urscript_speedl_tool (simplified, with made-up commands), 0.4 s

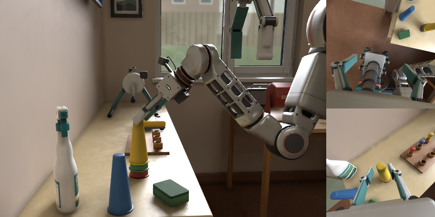R -63 195 900, -66 69 29, 41 2 91, 52. L 167 9 575, 0 100 0, -7 0 100, 144. Camera 399, 0 18 98, 100 0 0

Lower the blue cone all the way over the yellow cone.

right: speedl(in_tool([-0.062, -0.166, -0.045, 0.46, -0.02, -0.48]), a=5)
right: rq_move(154)
left: speedl(in_tool([0.000, 0.000, 0.000, 0.00, 0.00, 0.00]), a=5)
left: rq_move(0)
